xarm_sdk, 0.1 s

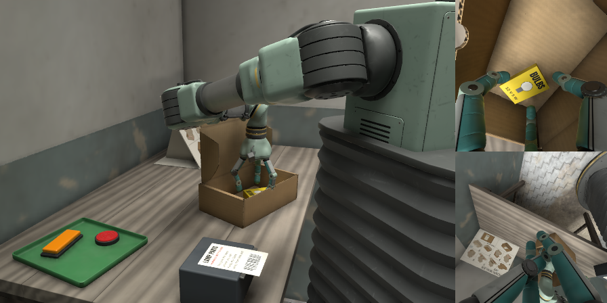R 445 -245 1102, 37 21 -91, -68 72 -11, 28, tips 0 34 130, 13 12 155, -13 7 155. L 496 130 866, 0 0 -100, 4 100 0, 79, tips 0 48 146, 41 -24 146, -41 -24 146. Base. Camera -456 563 1286, 90 -33 -29, -34 -94 0
right.set_servo_cartesian([445.2, -244.8, 1102.5, -173.2, 24.1, -133.7])
right.set_gripper_position(169)
right.move_thumb(0.0, 33.9, 129.8)
right.move_index(12.9, 12.5, 155.4)
right.move_middle(-13.0, 6.7, 155.3)
left.set_servo_cartesian([495.8, 130.0, 866.5, -179.8, -0.1, 177.9])
left.set_gripper_position(475)
left.move_thumb(0.0, 48.0, 146.1)
left.move_index(41.5, -23.5, 146.4)
left.move_middle(-41.2, -23.8, 146.4)
base.move(0.0, 0.0, 0.0)

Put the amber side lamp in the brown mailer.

right.set_servo_cartesian([445.1, -245.0, 1102.6, -173.2, 24.1, -133.7])
right.move_thumb(0.0, 33.4, 130.2)
right.move_index(12.8, 12.5, 155.4)
right.move_middle(-16.8, 8.8, 155.7)
left.set_servo_cartesian([470.6, 139.0, 920.3, -179.8, -0.2, 178.0])
left.set_gripper_position(481)
left.move_thumb(0.0, 48.4, 146.1)
left.move_index(42.1, -23.7, 146.4)
left.move_middle(-41.6, -24.2, 146.4)
